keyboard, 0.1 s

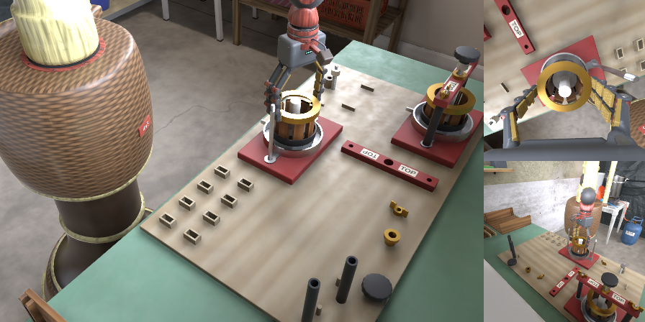R 126 635 860, 0 100 -1, -85 0 -52, 110. Camera 1530, 0 69 73, 100 0 0

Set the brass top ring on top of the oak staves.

> f2 x10
